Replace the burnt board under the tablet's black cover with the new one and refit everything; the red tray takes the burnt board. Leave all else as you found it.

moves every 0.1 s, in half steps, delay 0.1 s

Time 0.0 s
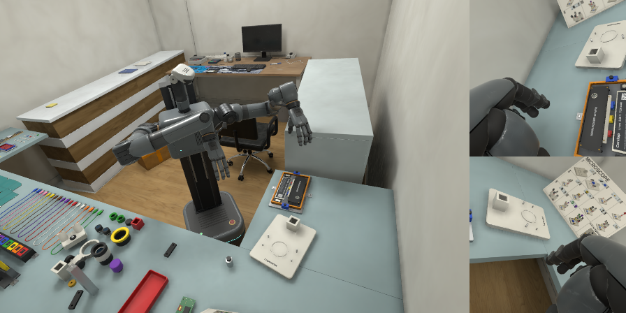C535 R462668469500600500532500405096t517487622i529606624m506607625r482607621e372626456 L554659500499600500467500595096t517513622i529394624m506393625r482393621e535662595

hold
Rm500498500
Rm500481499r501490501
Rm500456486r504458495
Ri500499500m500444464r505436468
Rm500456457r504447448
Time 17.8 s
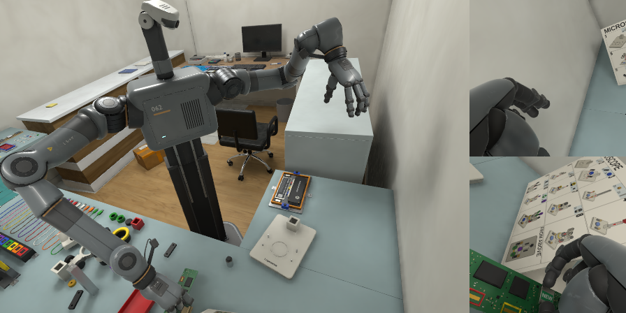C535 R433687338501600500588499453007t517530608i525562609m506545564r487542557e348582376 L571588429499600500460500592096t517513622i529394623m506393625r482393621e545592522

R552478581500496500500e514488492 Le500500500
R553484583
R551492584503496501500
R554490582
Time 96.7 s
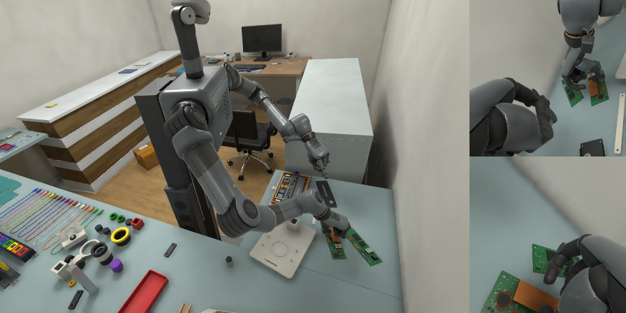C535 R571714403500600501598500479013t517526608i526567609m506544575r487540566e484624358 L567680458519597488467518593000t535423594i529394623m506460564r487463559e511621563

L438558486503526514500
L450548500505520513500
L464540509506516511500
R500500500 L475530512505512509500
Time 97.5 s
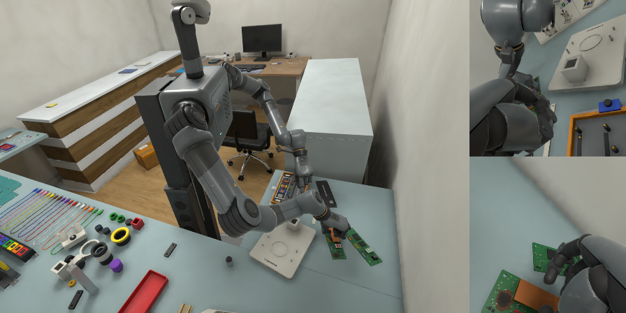C535 R571714403500600501598500478013t517526608i526567609m506544575r487540566e484624358 L550697456501599490488510599000t535423594i529394623m506460564r487463559e517618561

R500504500
R502510499501500502500
R502512499
R502510499
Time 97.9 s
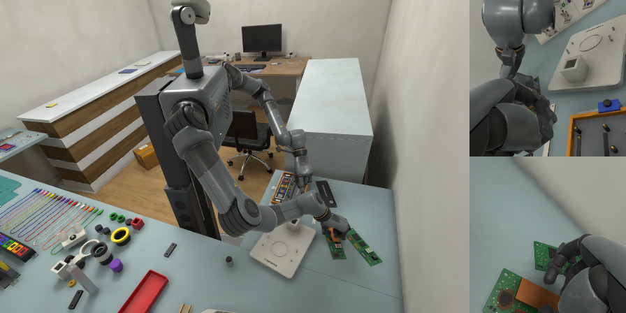C535 R572715403499600501598501478013t517526608i526567609m506544575r487540566e484624359 L550697456501599490488510599000t535423594i529394623m506460564r487463559e517618561

R500508500
R499508498
hold
hold
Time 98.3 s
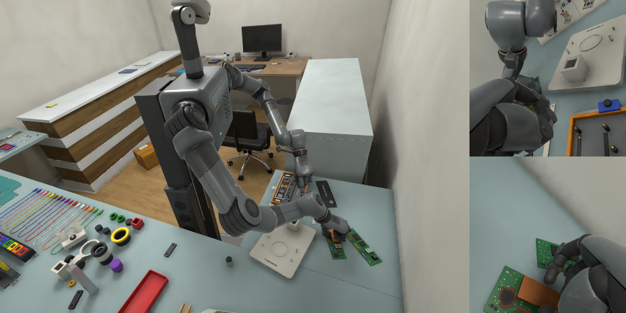C535 R572717403499600501598501478013t517526608i526567609m506544575r487540566e484625360 L550697456501599490488510599000t535423594i529394623m506460564r487463559e517618561

hold
Rt501505500i500494500
hold
hold
Rt501501499i500498498
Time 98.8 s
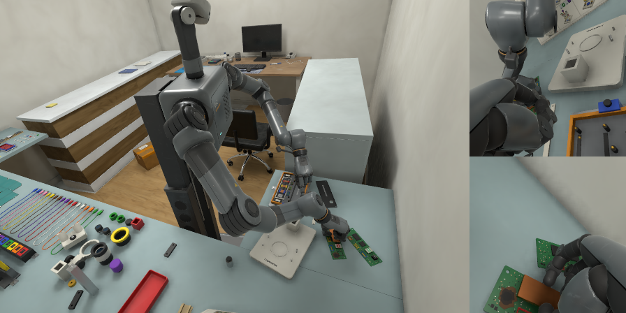C535 R572717403499600501598501478010t517528608i525564610m506544575r487540566e484625360 L550697456501599490488510599000t535423594i529394623m506460564r487463559e517618561

Rt501503498i500496497m500500498r500500498
Rm500500497r500500497
Rt501505498i500495498
Rt501506498i500494498m500500497r500500497
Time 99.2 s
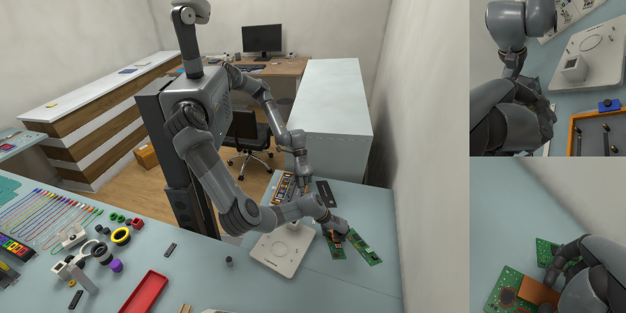C535 R572717403499600501598501478010t517527608i525563609m506544573r487540564e484625360 L550697456501599490488510599000t535423594i529394623m506460564r487463559e517618561

Rt501507498m500500497r500500497
Rt501507497i500493497m500500497
hold
R500498500t501509496i499492496m500500497r500501498
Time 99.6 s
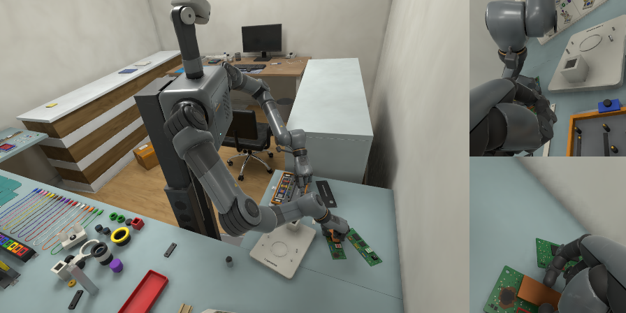C535 R572717403499600501598501478010t517527608i525563609m506544569r487540561e484625360 L550697456501599490488510599000t535423594i529394623m506460564r487463559e517618561

R500494500
R500484500t501510496i499491495m500500497r500501498
R500474500
R507470508500498500500i499490495m500501498r500501498
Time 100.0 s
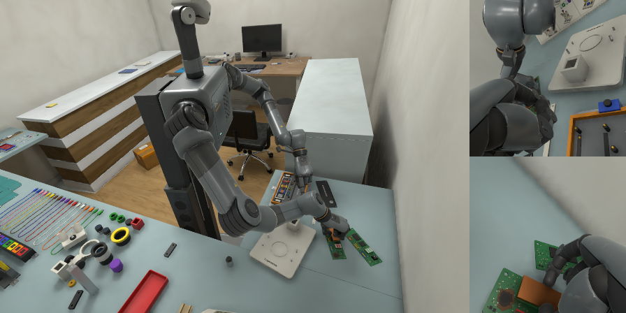C535 R572715403499600501598501478010t517527608i525563609m506544566r487541559e484625359 L550697456501599490488510599000t535423594i529394623m506460564r487463559e517618561

R518472520500496500500
R531480535500492500500
R545490553500486500500e544498535
R556496565497484499500e554500548
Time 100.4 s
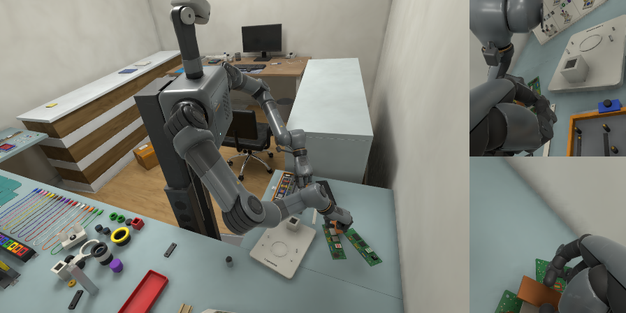C535 R576710409499600501599501483010t517527608i525563609m506545565r487542558e487623360 L550697456501599490488510599000t535423594i529394623m506460564r487463559e517618561

R558500568497484499500e554504557 L500500500
R549506560500486500500e543506556
R536518544500488500500e528508551
R522524527499492498500e517510539
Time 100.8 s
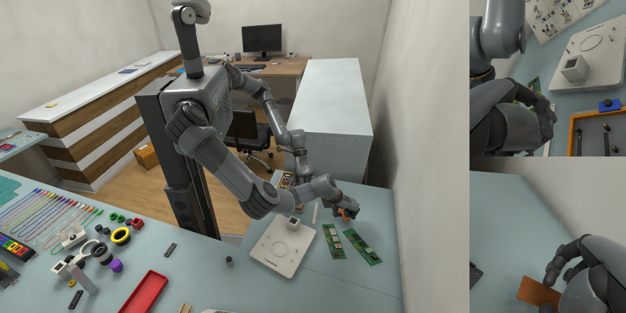C535 R588711422499600500600501495010t517527608i525563609m506545565r487542558e498623371 L550697456501599490488510599000t535423594i529394623m506460564r487463559e517618561

R509524511499496498500
R501518502
R499508498502498499500
hold
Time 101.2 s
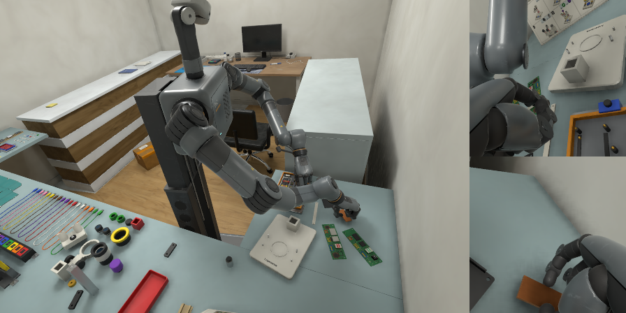C535 R590716425500600499600500498010t517527608i525563609m506545565r487542558e501626378 L550697456501599490488510599000t535423594i529394623m506460564r487463559e517618561

hold
hold
R499502498
R500506500
R500508500503500501500m500500499r500501499
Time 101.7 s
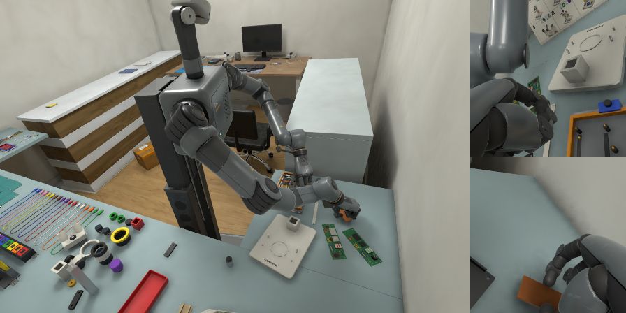C535 R590716424500600500600500498010t517527608i525563609m506545565r487542558e500626377 L550697456501599490488510599000t535423594i529394623m506460564r487463559e517618561

R502508499
R502506499
R501504502
R500504500
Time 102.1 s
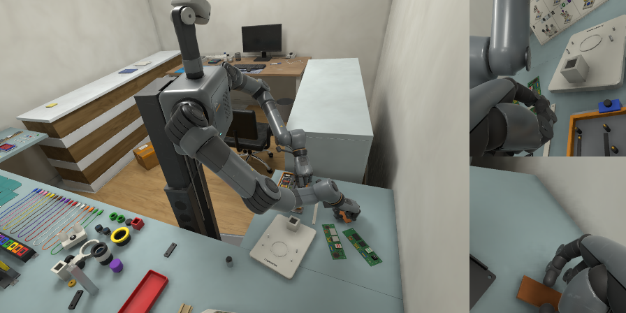C535 R590718424500600501600500498010t517527608i525563609m506545564r486543557e500626378 L550697456501599490488510599000t535423594i529394623m506460564r487463559e517618561

R500504500
R499504498
R498506501
R500500500
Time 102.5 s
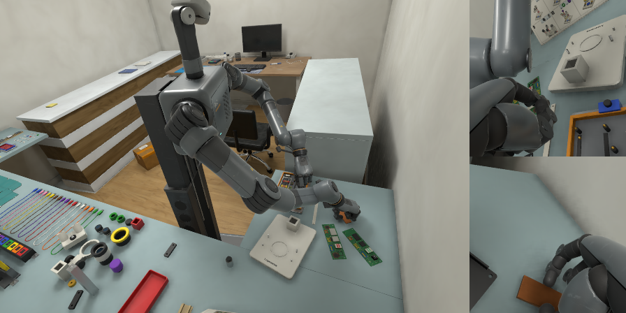C535 R590718424500600501600500498010t517528608i525563609m506545564r486543557e500627379 L550697456501599490488510599000t535423594i529394623m506460564r487463559e517618561

hold
hold
hold
hold
hold
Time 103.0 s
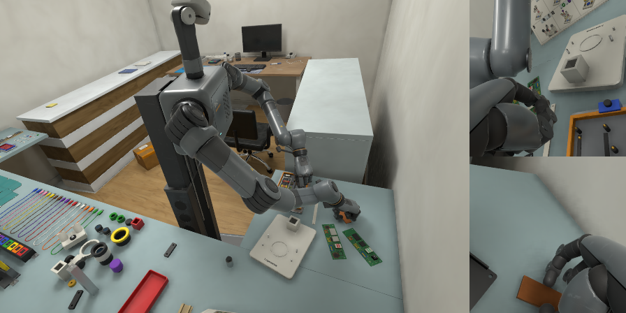C535 R590718424500600501600500498010t516527608i525563609m506545564r486543557e500627379 L550697456501599490488510599000t535423594i529394623m506460564r487463559e517618561

Rt501505498i500495498
Rt501500500i500499500
Rt500499500i500501500
Rt500498500i500502500
Rt499497500i500503500
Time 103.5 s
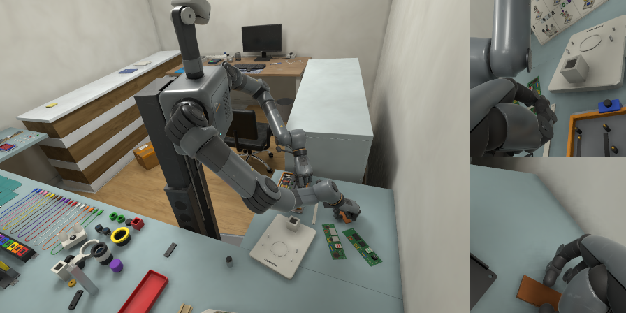C535 R590718425500600501600500498011t517527608i525563609m506545564r486543557e500627379 L550697456501599490488510599000t535423594i529394623m506460564r487463559e517618561

Rt500499500i500503500m500499503r500499502
Rm500500506r500499505
Rm500500506r500499505
R498492501m500500506r500499505
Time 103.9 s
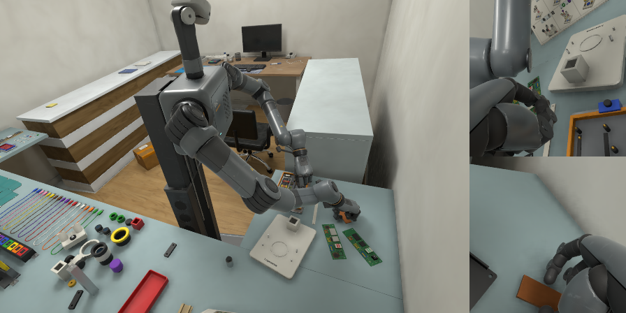C535 R590718424500600501600500498014t517525608i526567609m506544568r487542560e500627379 L550697456501599490488510599000t535423594i529394623m506460564r487463559e517618561

R497480499m500500505r500499505
R491470489500506500500m500499504r500499504 L503502496
R476462477500510500500m500500503r500499503 L509506491
R455468456500514500500t501502499i500498499 L520512478
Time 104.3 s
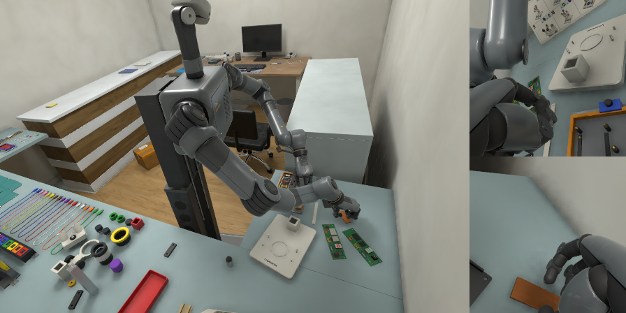C535 R589713423500600501600500496013t517526608i526567609m506544574r487541565e500626376 L550697456501599490488510599000t535423594i529394623m506460564r487463559e517618561

R436482437500518500500t501505499i500495498m500500499r500500499e451490431 L533520464
R434498434500520500500t501502499i500498499m500500501r500500501 L543528454
R443510442501518502500t500500501i500501500 L548532446
R460518460499512503500t500499501i500502501m500500501 L551534444
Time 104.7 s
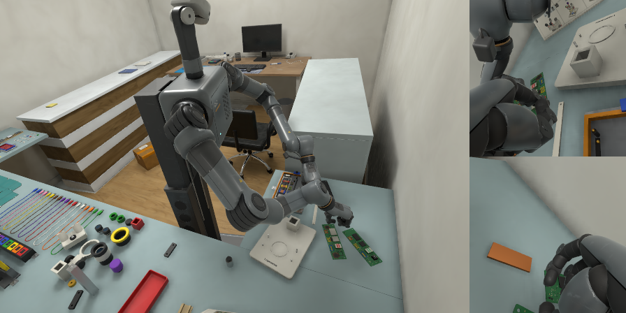C535 R576710411501600501598500482009t518529607i525564608m506544574r487541566e490624362 L558703447501599490488510599000t535423594i529394623m506460564r487463559e522621552

R480522481498506501500 L552534446
R494520497 L552532449
L547530453
L538522461
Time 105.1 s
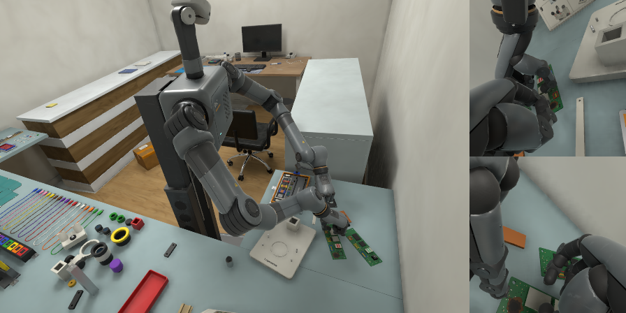C535 R572714407500600501598500478010t517528608i526565609m506544575r487540567e485625360 L569710435501599490488510599000t535423594i529394623m506460564r487463559e529624536

L524514473
L511506487
L504502498
hold
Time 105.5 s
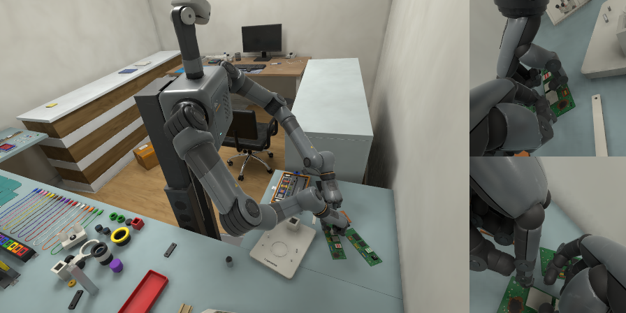C535 R572714407500600501598500478010t517528608i526565609m506544575r487540567e485626360 L573713430501599490488510599000t535423594i529394623m506460564r487463559e532625526

R500500500
L500500500
L500506496500502500500
L498516492
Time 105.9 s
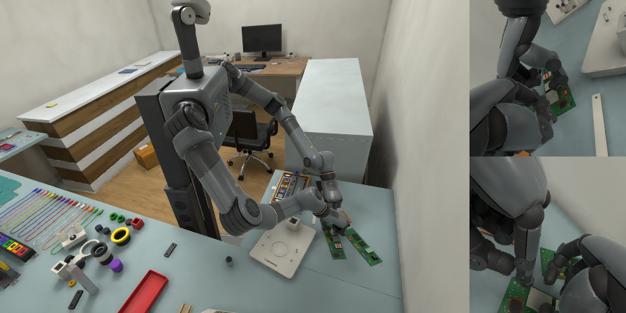C535 R572714407500600501598500478010t517528608i526565609m506544575r487540567e485626360 L574713430501599490488510599000t535423594i529394623m506460564r487463559e532625526

L498520492
L498520492
L499518498
L498516505
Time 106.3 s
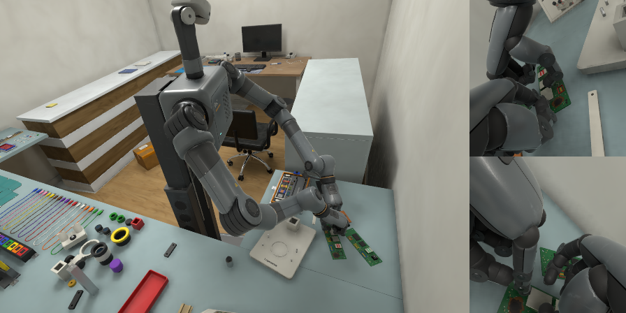C535 R572714407500600501598500478010t517528608i526565609m506544575r487540567e485626360 L573718429501599490489510599000t535423594i529394623m506460564r487463559e531626522

L499518510
L500522512i500497497
L498526513
L499528510i500501498
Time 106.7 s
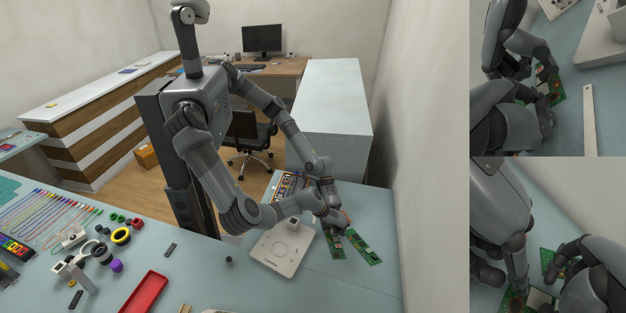C535 R572714407500600501598500478010t517528608i526565609m506544575r487540567e485626360 L573720430501599488489512599000t535423594i530386620m506460564r487463559e530627522

L500524504
L498518501i499507502
L499516498i499509504
L501516497i499510504
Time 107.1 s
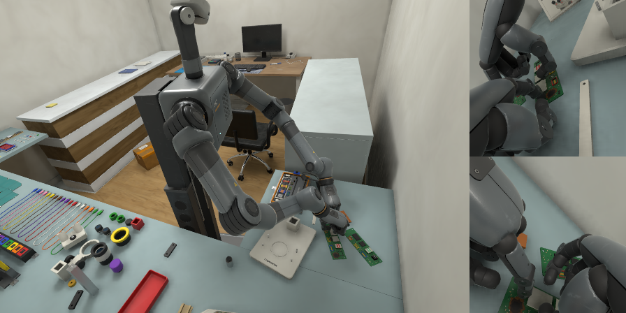C535 R572714407500600501598500478010t517528608i526565609m506544575r487540567e485626360 L573721431501599486489514598000t535423594i530383616m506460564r487463559e530628522

L501516497i499513505
L501518497i499510505
L499518498i499510505
Li499509505
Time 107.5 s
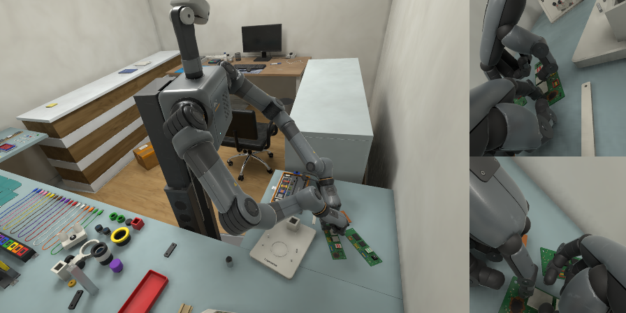C535 R572714407500600501598500478010t517528608i526565609m506544575r487540567e485626360 L573721430501599485489515598000t535423594i530386618m506460564r487463559e530629521

L500520500i499510504
Li499510504
Li499509504
hold
Li499510504
R505504497
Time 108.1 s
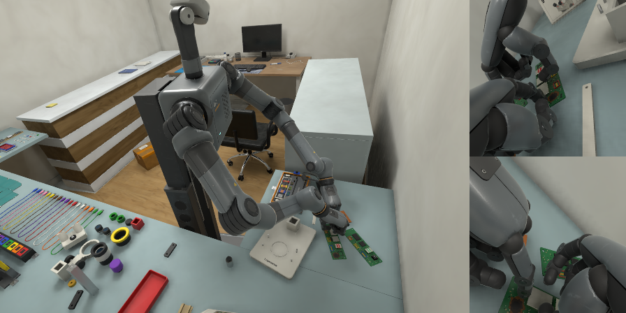C535 R572714407500600501598500478010t517528608i526565609m506544575r487540567e485626360 L573721430502599485489515598000t535423594i530388620m506460564r487463559e530628521

R507504496 Li499511504
R505504497
Li499511504
hold
Li499511504
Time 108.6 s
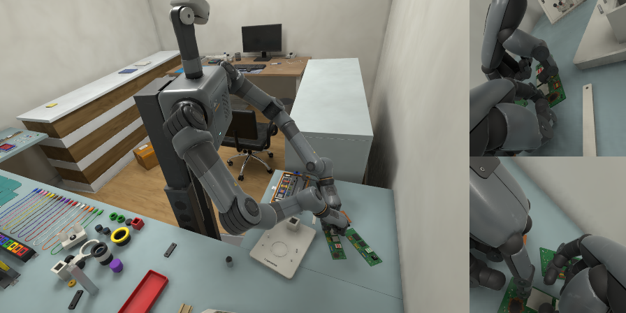C535 R572714407500600501598500478010t517528608i526565609m506544575r487540567e485626361 L573721430502599485489515598000t535423594i530389620m506460564r487463559e530628521

L498524505
L498524508i499512503
Li499511503
Li499512504
L499522507i499513504
Li499514504
hold
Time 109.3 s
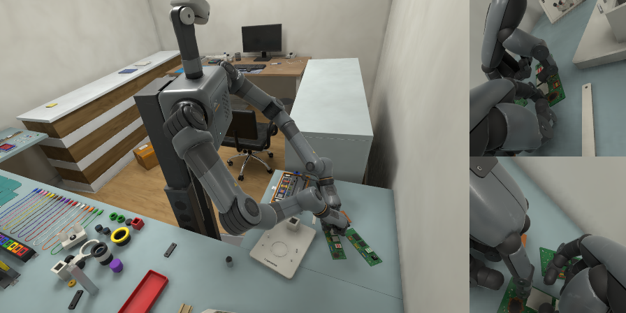C535 R572714407500600501598500478010t517528608i526565609m506544575r487540567e485626361 L573721430501599485489515598000t535423594i530388619m506460564r487463559e530629522

R502506499 Li498515505
R502510499
R502514499
R502514499502500499500 Li498516505
R502512499
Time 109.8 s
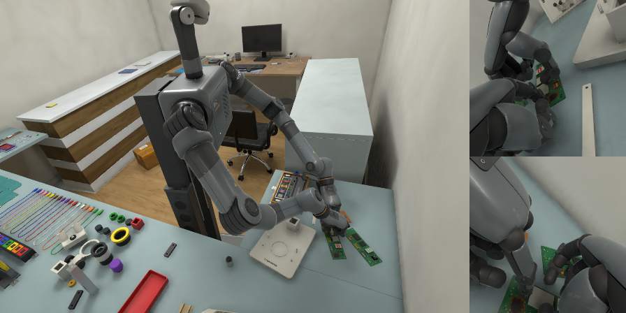C535 R572716407500600501598500478010t517528608i526565609m506544575r487540567e485626361 L573721430501599485489515598000t535423594i530388620m506460564r487463559e530628522

R502510499
Li498517505
hold
Rt500503500i500498500
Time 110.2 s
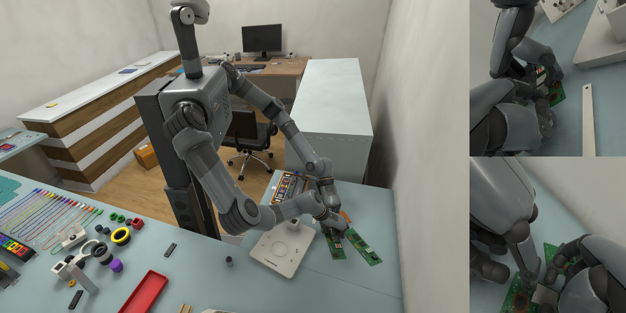C535 R572717407501600502598500478010t517528608i526565609m506544575r487540567e484627362 L573721430501599485489515598000t535423594i530389620m506460564r487463559e530628522

Rt500505500i500495500 Li498517505
hold
Rt500499499i500495500 Li498518505
Rt500500498i500498499
Rt501505497i500494497m500500498r500500498
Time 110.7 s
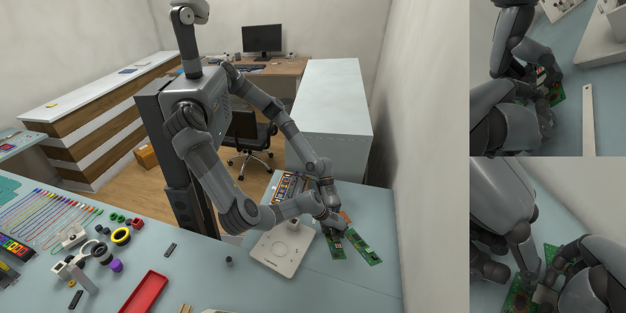C535 R572717407501600502598500478007t517529609i525562610m506544575r487540567e484627362 L573720430502599485488515598000t535423594i530389620m506460564r487463559e530628522

Rt501511495i499491494m500500497r500500497 Li498518505
Rt502513495i499489494
Rt502514495i499488494m500500497r500500497 Li498519505
R502502499m500500497r500500497
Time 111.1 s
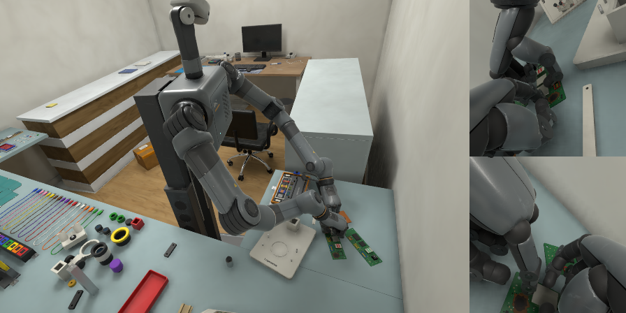C535 R572717407501600502598500478008t517529608i525561609m506544573r487540564e484627362 L573720430501599485489515598000t535423594i530389620m506460564r487463559e530628522

Rm500500497
Ri499488493m500500497r500500497
hold
Rm500500497r500500497 Li498519505
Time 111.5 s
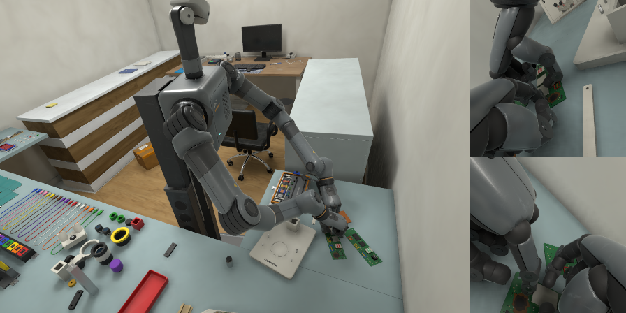C535 R572717407501600502598500478007t517529608i525562610m506544568r487541560e484627362 L573720430502599485488515598000t535423594i530389620m506460564r487463559e530628522

hold
R502500499m500500497r500501498
R502496499
R504490498 Li498519505
R504484498m500501498r500501499e504488491
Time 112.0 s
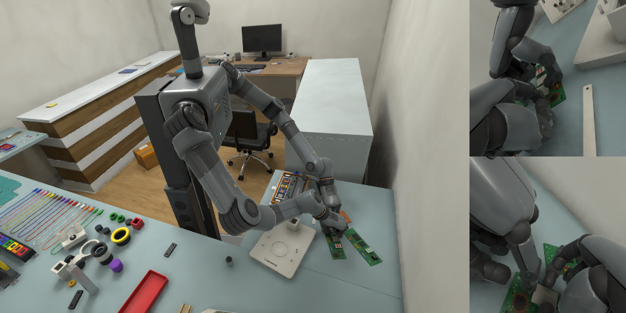C535 R572717407500600501598500478007t517529608i525562610m506544565r487541558e484627362 L573720429501599485489515598000t535423594i530390620m506460564r487463559e530628522

R502484499i499487493e504488491 Li498520505
R500494500t501507497i500494498r500501499e503494496
hold
Rt499496503i500501504m500499512r500498510
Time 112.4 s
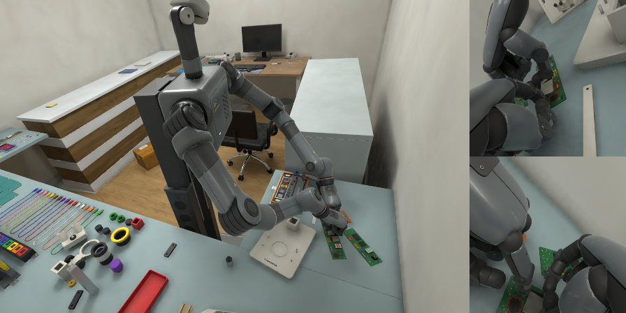C535 R572714406501600502598500478000t518540604i524552605m506545563r486542557e485625360 L573720429502599485488515598000t535423594i530390621m506460564r487463559e530628521

Rt499500504i500499504
Rt499501503
Rt500504501 L502502499500500500500
Rt500502499i500497499
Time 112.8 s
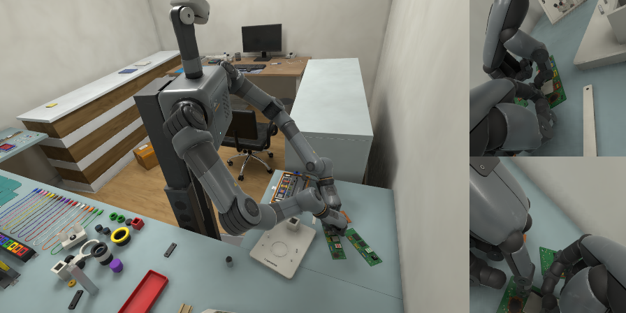C535 R572714406501600502598500478000t517539608i524552609m506544575r487540567e485625360 L573720429502599484489516598000t535423594i529392621m506460564r487463559e530628521

Rt501507496i499492495m500500497r500500498 Li499515503
Rt502511493i499489492r500500497 Li499508501
Rt502512493i499489492m500500497 Li499507501
Rt502509496i499492495m500500497r500500497 Li499505501
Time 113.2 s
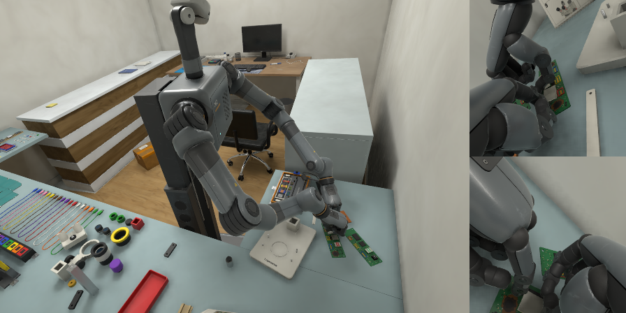C535 R572714407501600502598500478000t516541607i524549608m506544573r487540565e485625360 L573719429502598483488518598000t535423594i528401624m506460564r487463559e529629522

Rt502505498i500495497
Rt501499499i500502499m500500499r500500499 Li500503501
Rt501490500i501511500m500500503r500500503 Li500502500
Rt500485501i501517501m500500505r500500504 Li500501500
Rt500487501m500500504 Li500499500
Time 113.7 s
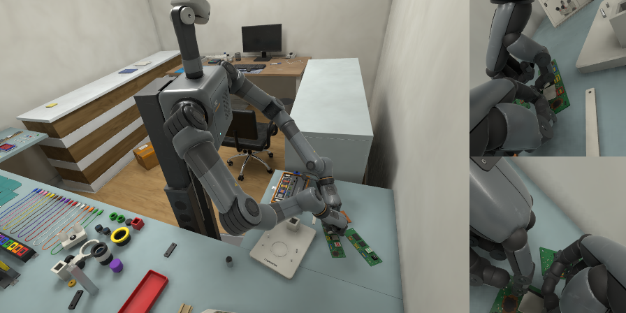C535 R572714407501600502598500478000t516539606i524552608m506544571r487540563e485625360 L573719429501599483489517598000t535423594i529399623m506460564r487463559e529628522

Li500501501
Li500500501
hold
Rt501500500i500499500 Li500498499
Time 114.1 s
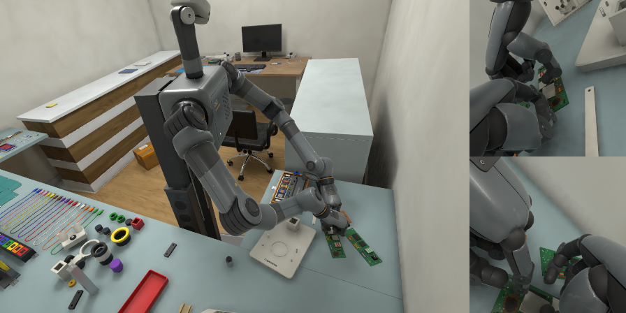C535 R572714407500600502598500478012t516526607i526567609m506544575r487540566e485625360 L573720429502599483489517598000t535423594i529396623m506460564r487463559e529628522

R500500500 Li500498499
Rt501501501 Li500498499
hold
Rt500501500
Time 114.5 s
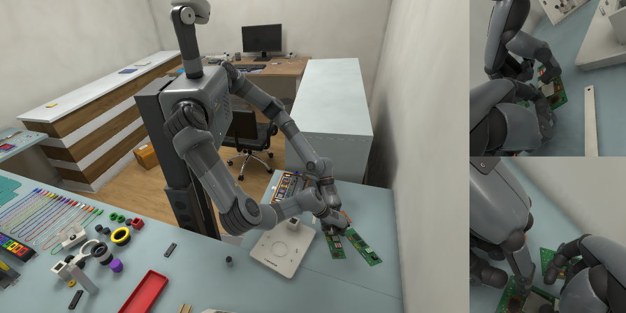C535 R572714407500600502598500478012t517527607i526566609m506544575r487540566e485625360 L573720429502599484488516598000t535423594i529391621m506460564r487463559e529629522

Li500501500
Li500501500
Li500501500
Li500501500
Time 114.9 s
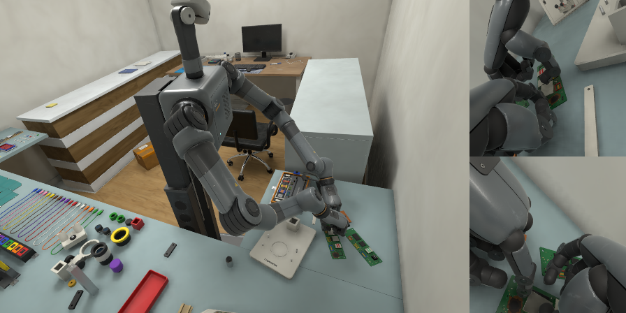C535 R572714407500600502598500478011t517528607i526566609m506544575r487540566e485625360 L573720429502599484489516598000t535423594i529391621m506460564r487463559e529628522

R498500501 Li500501500
R496498502 Li500501500
hold
hold
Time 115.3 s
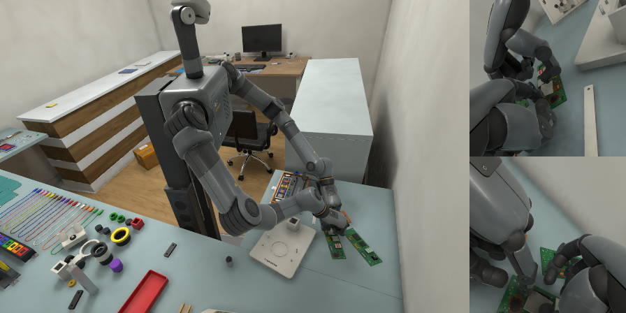C535 R572714407501600502598500478011t517528607i526566609m506544575r487540566e485625360 L573720429502599484489516598000t535423594i530390620m506460564r487463559e529628522

Li500502501
hold
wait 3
Li500501501
hold
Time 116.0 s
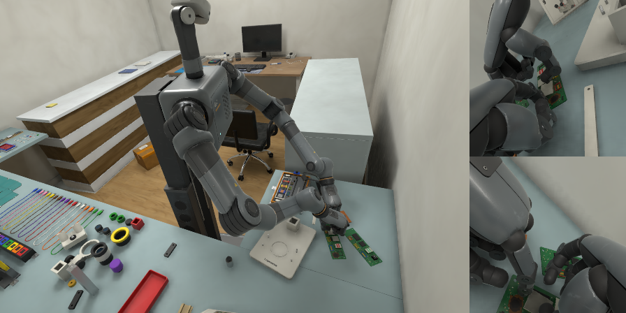C535 R572714407500600502598500478011t517528607i526566609m506544575r487540566e485625360 L573720429502599484489516598000t535423594i529390620m506460564r487463559e529628522

L499502503504500500500
L499498507510500501500
L500492512514500501500
L500484512512500500500
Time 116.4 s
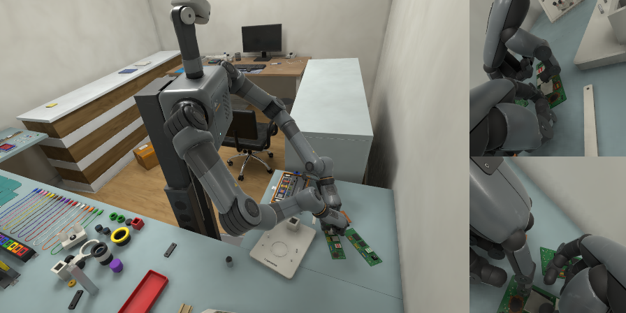C535 R572714407500600502598500478011t517528607i526566609m506544575r487540566e485625360 L573720430501599488489512599000t535423594i530389620m506460564r487463559e530628522

L501482506506500499500
L502492499499500498500
L501508497493500499500i500499500
L502520495489500501500i500499499
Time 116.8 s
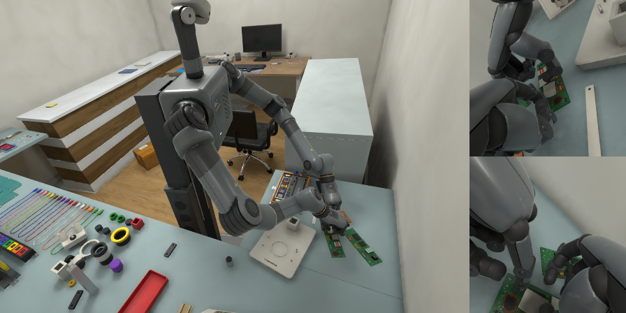C535 R572714407500600502598500478011t517528607i526566609m506544575r487540566e485625360 L573717431502600491489510599000t535423594i529391621m506460564r487463559e531626524

L502526495489500501500
L500524496i500499499
L500524500
L501530502i500502501
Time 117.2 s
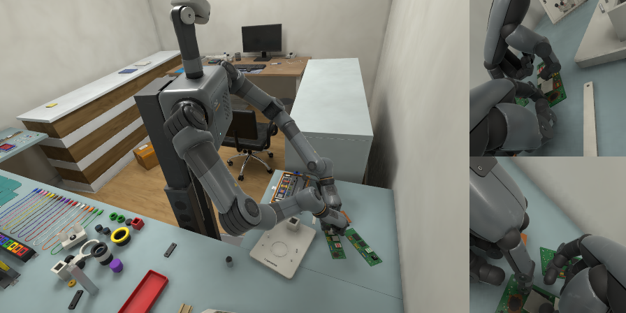C535 R571714407501600501598500478011t517528607i526566609m506544575r487540566e485625360 L574721430501599484488517598000t535423594i530386619m506460564r487463559e529629521

L499536503i500503502e496506477
L499536503
L498532501i499511505
L498528501i498514507
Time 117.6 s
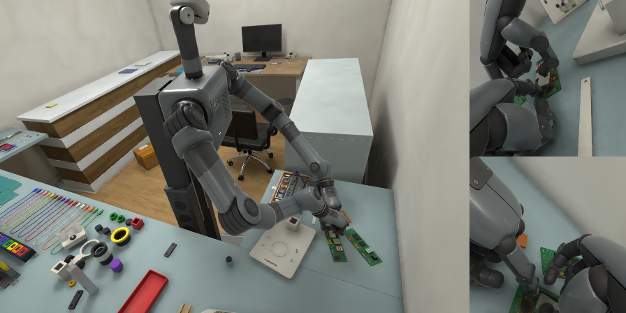C535 R571714407501600501598500478011t517528607i526566609m506544575r487540566e485625360 L574724430502598481488519597000t535423594i531375613m506460564r487463559e528630519

L498526501i498518509
L500524500i498520510
Li498522511
L501524502i497524511
